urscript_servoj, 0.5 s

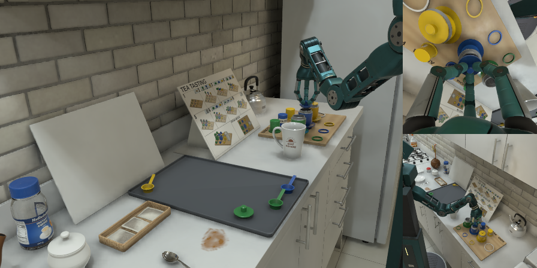R joints 91 43 89 -19 -97 -156, 41 -534 137, 1 1 -100, 54 84 1, 11, tips 0 -13 152, 13 7 152, -11 7 153. Torso joints 722. Base. Camera 899 746 539, -27 -90 -34, -95 30 -5
servoj([1.5797, 0.7491, 1.5531, -0.3380, -1.6872, -2.7300])
rq_move(236)
set_thumb([0.000, -0.013, 0.152])
set_index([0.013, 0.007, 0.152])
set_middle([-0.011, 0.007, 0.153])
set_torso([0.722])
set_base([0.000, 0.000, 0.0000])

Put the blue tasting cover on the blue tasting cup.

servoj([1.5843, 0.7381, 1.5302, -0.3261, -1.6643, -2.7183])
rq_move(255)
set_thumb([0.000, -0.006, 0.149])
set_index([0.002, 0.001, 0.147])
set_middle([0.000, 0.000, 0.146])
set_base([0.000, 0.000, 0.0003])
